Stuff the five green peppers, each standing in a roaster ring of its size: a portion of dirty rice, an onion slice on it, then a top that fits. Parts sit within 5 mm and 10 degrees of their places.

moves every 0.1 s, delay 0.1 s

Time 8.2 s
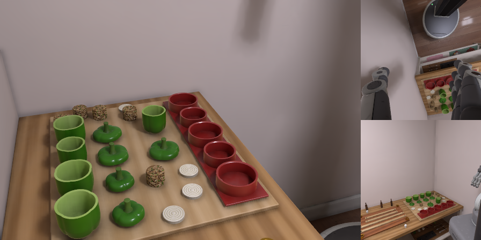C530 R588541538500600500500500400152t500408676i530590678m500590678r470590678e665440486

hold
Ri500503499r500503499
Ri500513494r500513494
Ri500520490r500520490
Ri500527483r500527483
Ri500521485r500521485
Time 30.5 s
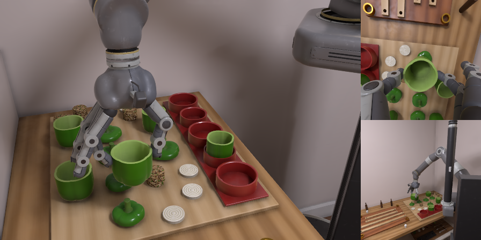C530 R478603398502599486406497465073t500449675i530603672m500546676r470603672e532475461

R548502514
R548503514
R547504515
R547506515
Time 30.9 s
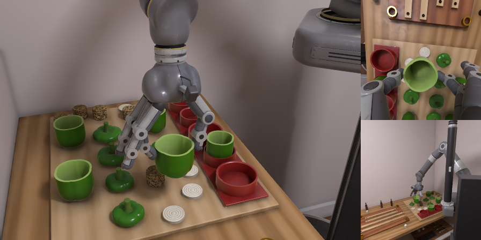C530 R499604405502599486406497465073t500449675i530603672m500546676r470603672e541463464

R547508514
R546509514
R545510514
R541510513
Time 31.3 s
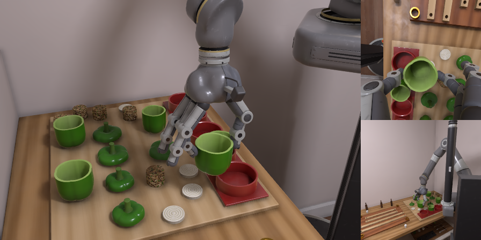C530 R523608412502599486406497465073t500449675i530603672m500546676r470603672e550456464

R530508509
R518506506
R508503503
hold
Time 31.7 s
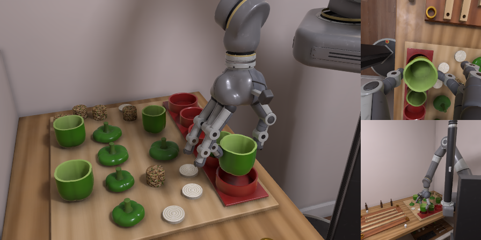C530 R532611415502599486406497465073t500449675i530603672m500546676r470603672e553454463

R500499500500499499500
hold
hold
R500500500
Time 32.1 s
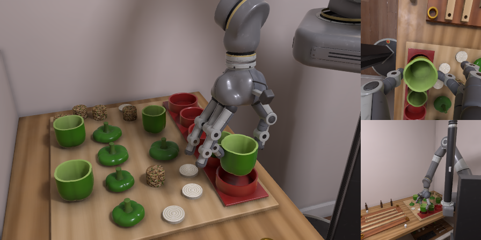C530 R532611415503599486407498464073t500449675i530603672m500546676r470603672e552455463

hold
hold
R500506500
R500513500
R500519500
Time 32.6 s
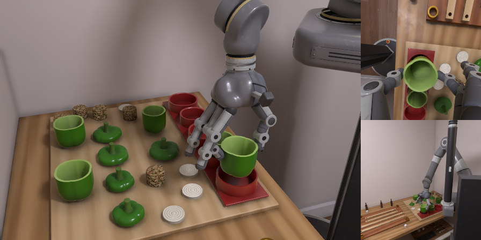C530 R532613415503599486407498464073t500449675i530603672m500546676r470603672e552455463

R500521500
R501517501
R501510500
R500504500
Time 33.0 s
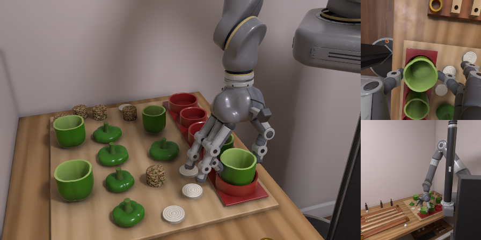C530 R532621415504599486407498464073t500449675i530603672m500546676r470603672e546461457

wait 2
Rt500505500m500494499
R500499500t500502500m500498500
R500498500t500499500m500501501
R500496500t500498500m500502502
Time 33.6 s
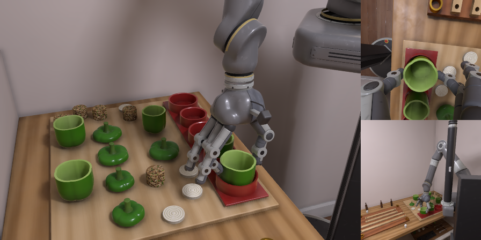C530 R532622415503599486407498464074t500449675i530603672m500547676r470603672e546461457

R501488500t500496500m500503501
R499479500t500495500m500503501
R491476500t500493500i500510494m500507500r500510494
R481479500t500495500i500514491r500514491
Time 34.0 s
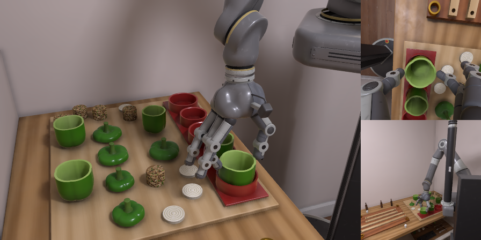C530 R532616414503599486407498464081t500446676i530603672m500550678r470603672e549458460

R465485498i500517489m500504500r500517489
R453490497t500499500i500512491r500512491
R448496497i500508494r500508494
R447499497
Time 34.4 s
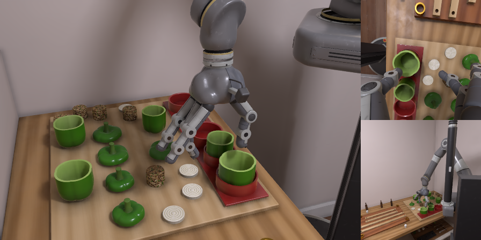C530 R518609414503599486407498464091t500442676i530620661m500556678r470620661e547458466

R446501497i500502498r500502498
R446502498500501501500i500501499r500501499
R447503498
R447503497
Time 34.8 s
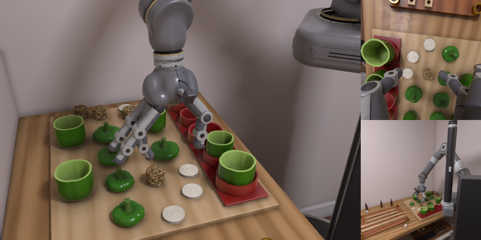C530 R494609412504599486406499465091t500442676i530624658m500556678r470624658e537467468

R447504497
R447504497500500501500
R447504497
R447504497
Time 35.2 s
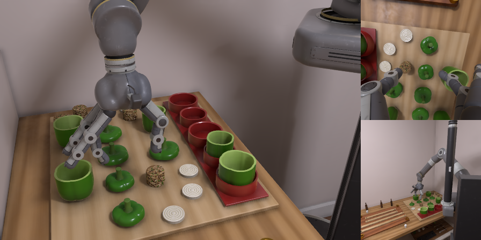C530 R467611411504599487406499465091t500442676i530624657m500556678r470624657e525483466

R448504497
R451504498
R463502498
R477500499
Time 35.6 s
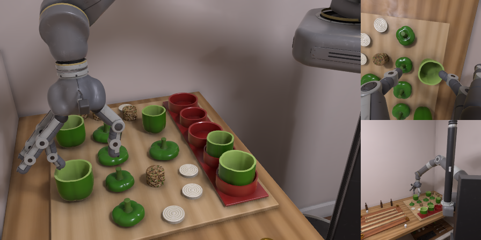C530 R447613410504599487406499465091t500442676i530624657m500556678r470624657e518497463

R489499499
hold
hold
hold
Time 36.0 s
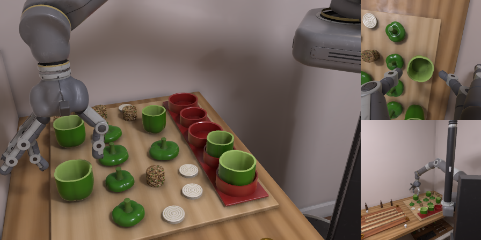C530 R441613409503599487406498465091t500442676i530624657m500556678r470625657e517503462

hold
hold
hold
R500506500
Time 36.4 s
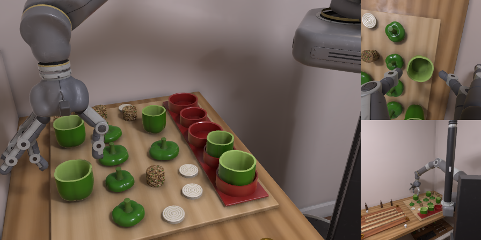C530 R441613409503599486406498465091t500442676i530624657m500556678r470625657e517502462

R500513501
R500520501
R500521500
R500517500
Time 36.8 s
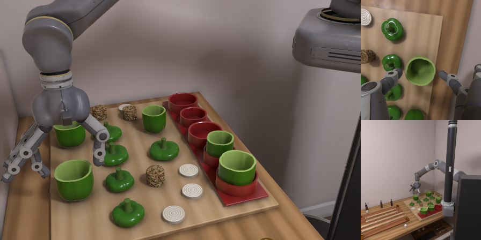C530 R441621409503599486406498465091t500442676i530624657m500556678r470625657e515507461

R500510500
R501505501
hold
hold
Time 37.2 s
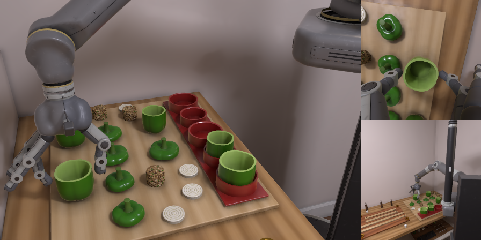C530 R441624409503599486406498465091t500442676i530624657m500556678r470625657e515509461

hold
Rt500505500m500496500
R500500500t500512496m500488496
Rt500510497m500492497
Rt500504501i500498502m500495501r500498502
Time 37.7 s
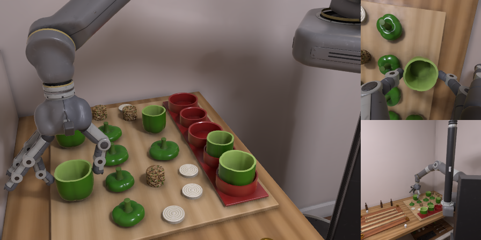C530 R441624410503599486406498465077t500449674i530625657m500549676r470625657e515509461

R500499500t500507501i500493506m500489501r500493506
R500497500t500508500m500488499
R500494500i500492506r500492506
R502486501i500492506r500492506
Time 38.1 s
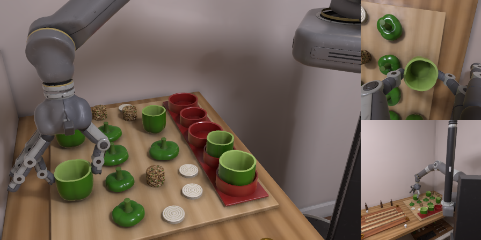C530 R440623409503599486406498465073t500450675i530617663m500547677r470617663e515508461

R506478504i500492506r500492506
R516471511i500492505m500491499r500492505
R526470519e513456522
R535475525
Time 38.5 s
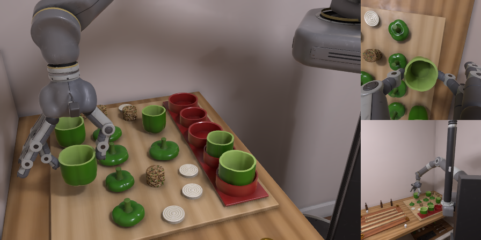C530 R445613413502599486406497465072t500451674i530608669m500547676r470608669e518499464

R540484528i500495503r500495503
R542491529
R543495529
R544498530
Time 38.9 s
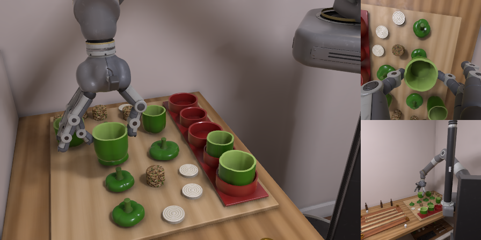C530 R465607427502599486406497465072t500451674i530603672m500547676r470603672e528475477

R544500530
R543501529
R542503529
R542504529
